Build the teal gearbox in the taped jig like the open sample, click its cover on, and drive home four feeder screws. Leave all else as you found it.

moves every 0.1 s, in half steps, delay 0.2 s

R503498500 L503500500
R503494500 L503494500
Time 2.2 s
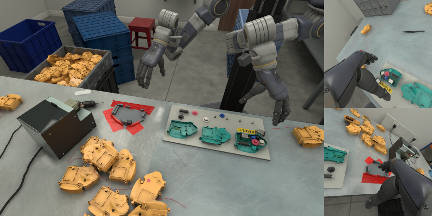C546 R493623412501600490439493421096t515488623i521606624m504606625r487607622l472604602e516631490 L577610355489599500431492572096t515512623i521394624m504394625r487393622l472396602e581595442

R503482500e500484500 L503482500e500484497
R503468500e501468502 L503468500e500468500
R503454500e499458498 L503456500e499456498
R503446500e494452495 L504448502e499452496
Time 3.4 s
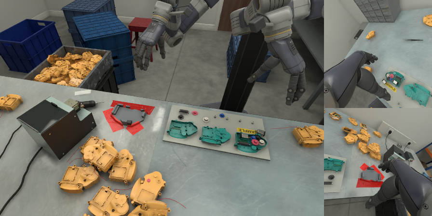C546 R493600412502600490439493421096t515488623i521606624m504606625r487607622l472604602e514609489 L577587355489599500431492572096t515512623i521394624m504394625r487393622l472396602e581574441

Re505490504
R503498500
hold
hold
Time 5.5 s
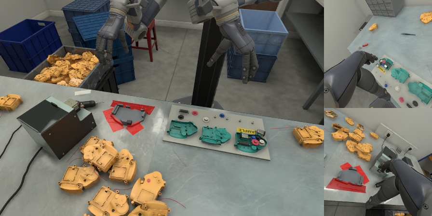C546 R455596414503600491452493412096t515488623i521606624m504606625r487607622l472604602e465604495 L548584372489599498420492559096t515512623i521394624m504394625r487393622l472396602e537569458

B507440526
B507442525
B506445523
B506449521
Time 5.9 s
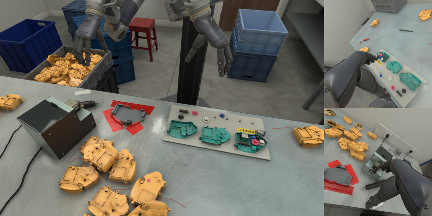C546 R436596413504600491460493409096t515488623i521606624m504606625r487607622l472604602e439604494 L532584379489599497415492552096t515512623i521394624m504394625r487393622l472396602e515569463

B505454519
B504460517
B503466515
B503473512
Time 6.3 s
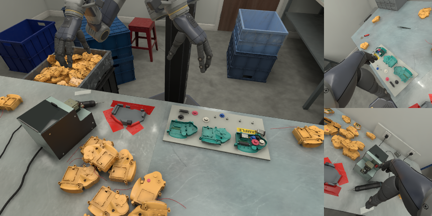C546 R421596411505600491466493406096t515488623i521606624m504606625r487607622l472604602e418604492 L518584383490599496412492546096t515512623i521394624m504394625r487393622l472396602e495569466

B502480509
B501487506
B501494503
hold
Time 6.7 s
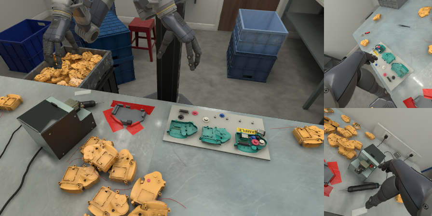C546 R413596409505600492470493405096t515488623i521606624m504606625r487607622l472604602e407604490 L511584385490599496410492543096t515512623i521394624m504394625r487393622l472396602e485569467

hold
hold
hold
hold
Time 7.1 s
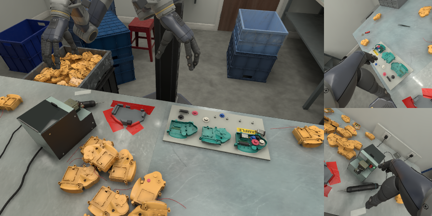C546 R412596409505600492470493405096t515488623i521606624m504606625r487607622l472604602e406604489 L511584385490599496410492542096t515512623i521394624m504394625r487393622l472396602e484569467

hold
hold
hold
hold
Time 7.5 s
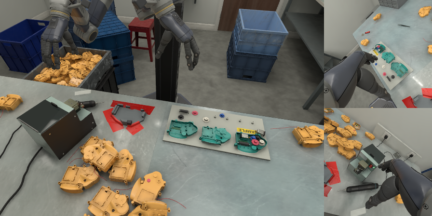C546 R412596409505600492470493405096t515488623i521606624m504606625r487607622l472604602e406604489 L511584385490599496410492542096t515512623i521394624m504394625r487393622l472396602e484569467

Li501500500r500505501
Lm501500500r500528499l501515506
Li502500500m502500500r501560477l505546502
Lr502558452l507563477
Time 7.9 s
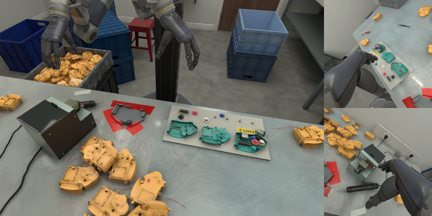C546 R412596409505600492470493405096t515488623i521606624m504606625r487607622l472604602e406604489 L511584385490599496410492542096t515512623i521394624m504394625r487394622l472396602e484569467

Lr505533448l506546454
Lr503507469l504517460
Lr500501492l501501481
Lr500500498l500499494
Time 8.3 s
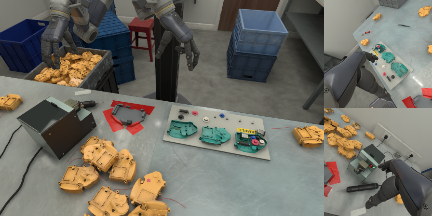C546 R412596409505600492470493405096t515488623i521606624m504606625r487607622l472604602e406604489 L511584385490599496410492542096t515512623i523394624m506394625r490460578l478461582e484569467

R502500503500498500500 L503504500500502500500t500494501i500510501m500507500r499500498l500500496
R504502502497492500500 L508514497500508500500t500488501i500515501m500512500
R507504503494486502500 L514526492499514498500t500488501m500512500
R508506504492482503500 L519540489499520496500t500494500i501504500m500505500
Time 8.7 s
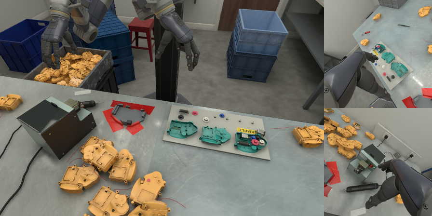C546 R412596409505600492471494405096t515488623i521606624m504606625r487607622l472604602e406604490 L511584385490599496410492543096t515511623i523397625m506395625r490460568l478461561e484569467

R510508503491476501500 L521550485499526496500t500495500i501501500m500505500
R508510504490472500500 L525560480500530497500t500493501i500504500r500499499
R509512506488468501500 L528566478499534496500t500498500i500501500m500501500e515538504
R511514505488466501500 L528568478499536496500m500501500
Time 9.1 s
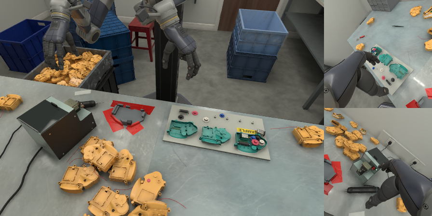C546 R413598409506599487485488402096t515488623i521606624m504606625r487607622l472604602e407607494 L514593382492600497417494556076t515499624i524409625m506407625r490460567l478461560e486575468

R511514505488468501500 L527568479499536496500
R511512505487468502500 L529572479498534497500
R511512505488466501500 L529574479498534497500
R511514505490466502500 L527574479499534496500
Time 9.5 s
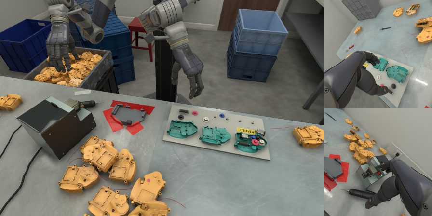C546 R415601409509598480509479403096t515488623i521606624m504606625r487607622l472604602e410611499 L520608377495600500435497576072t515497624i524410625m506409625r490459566l478461560e490584469

R508514504490468502500 L525576480499534496500e529536497
R508512504488472501500 L525576483498530497500e528532498
R508508504491476501500 L520570486498524497500
R507506503494482502500 L513558491499516498500
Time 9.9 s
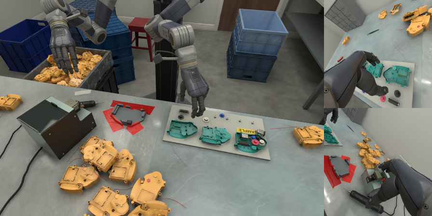C546 R417604410514596475534472410096t515488623i521606624m504606625r487607622l472604602e412612502 L526625372498600500457499590072t515497624i524410625m506409625r490459566l478461560e496593468

R504504502496486501500 L509546496500508500500
R504504502496488501500 L504532499
R504502502497490500500 L501520502
L501508502
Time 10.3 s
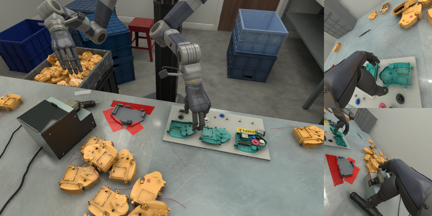C546 R418606410517594472547467418096t515488623i521606624m504606625r487607622l472604602e412613503 L529638369500600500470500595072t515497624i524410625m506409625r490459566l478461560e502599469

hold
hold
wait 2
R505498504 L502498503
hold
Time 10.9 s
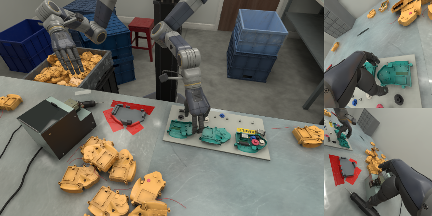C546 R418607410519594471550466421096t515488623i521606624m504606625r487607622l472604602e412613502 L529641369500600500470500595072t515497624i524410625m506409625r490459566l478461560e502600469

L504498502
hold
hold
L500510500
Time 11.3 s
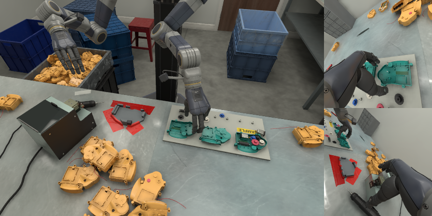C546 R419607410519594471550466421096t515488623i521606624m504606625r487607622l472604602e412613503 L529641370500600500470500595072t515497624i524410625m506409625r490459566l478461560e502600469

L500522500499502498500
L503528500
L500528500
L501522502
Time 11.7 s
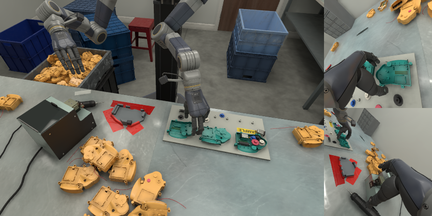C546 R419607410519594471550466421096t515488623i521606624m504606625r487607622l472604602e412613503 L529644369501600500471500596072t515497624i524410625m506409625r490459566l478461560e503601470

L501516502
hold
hold
hold
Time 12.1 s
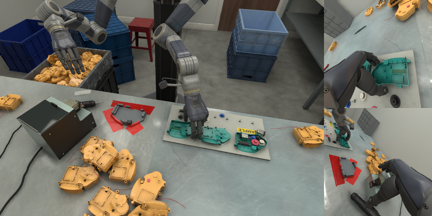C546 R419607410519594471550466421096t515488623i521606624m504606625r487607622l472604602e412613503 L529649369501600500471500596072t515497624i524410625m506409625r490459566l478461560e505603470

Lt500495500i500505500m501505500
hold
Lt500495500i500505500m500505500
Lt500495500i500505500m500505500
Lt500495500i500505500m500505500
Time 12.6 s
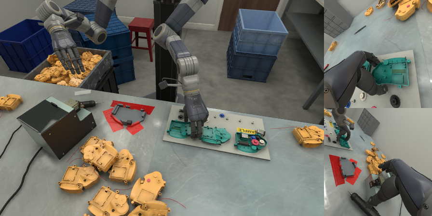C546 R419607410519594471550466421096t515488623i521606624m504606625r487607622l472604602e412613503 L529649369501600500471500596064t515493624i524414625m507414625r490459566l478461560e505603470

Lt500495500i500505500m500505500
Lt500501500i500499500m500505500
Li500499500m500505500
Lm500505500
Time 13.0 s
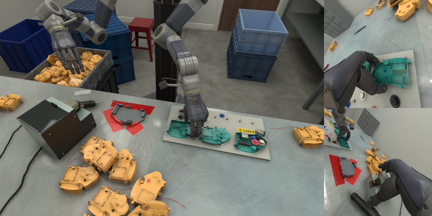C546 R419607410519594471550466421096t515488623i521606624m504606625r487607622l472604602e412613503 L529649369500600500471500596057t515490624i524417626m506420625r490459566l478461560e505603470

Lm500505500
Lt500494500i500502500m500502499
Lt501485499i499506499m500504498r500500498l501499498
Lt501478498i499510500m500507498r500500497
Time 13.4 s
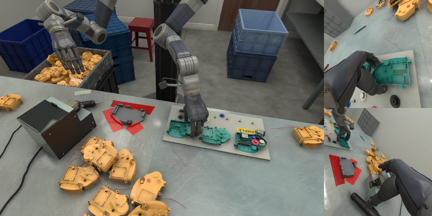C546 R419607410519594471550466421096t515488623i521606624m504606625r487607622l472604602e412613503 L529649369500600500471500596057t515492624i524416626m506425626r490459566l478461560e505603470

Lt501480498m500509498l501499497
Lt501479497i499512499m499511497r500500497
Lm499512497r500500497l500500498
Ll500500498
Lr500500497l500500498
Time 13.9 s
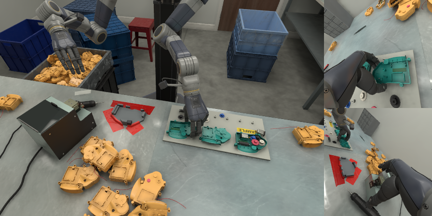C546 R419607410519594471550466421096t515488623i521606624m504606625r487607622l472604602e412613503 L529649369500600500471500596051t515488624i524418626m506424625r490459563l479460557e505603470

hold
L501492502m500510498r500499497l500499498
L501478502
L489464508e483484500
L469458515m500510497r500499498l500499498
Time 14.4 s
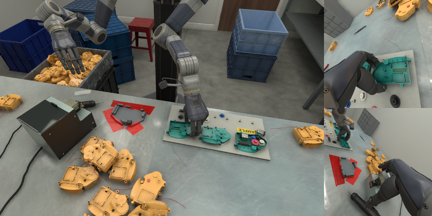C546 R419607410519594471550466421096t515488623i521606624m504606625r487607622l472604602e412613503 L529648369500600500470500596051t515488624i523419625m506425625r490459559l478460554e505603470

L449464521
L432474528
L423482532
L416488534e480490538
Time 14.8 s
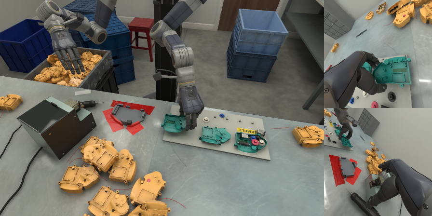C546 R419607410519594471550466421096t515488623i521606624m504606625r487607622l472604602e412613503 L522640372500600500471501596051t515488624i523419625m506425625r490458556l478458551e501600473

L415496535e482488537
L413500536e485490535
L415500535e489492530
L415500535e490492524
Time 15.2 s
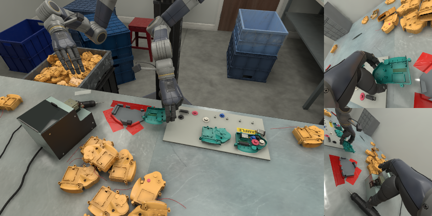C546 R419607410519594471550466421096t515488623i521606624m504606625r487607622l472604602e412613503 L503638379500600499471501596051t515488624i523419625m506425625r490458556l478458551e497598482

L420504532e489490520
L429508528e492492513
L441510524e494494509
L455514519e497496507
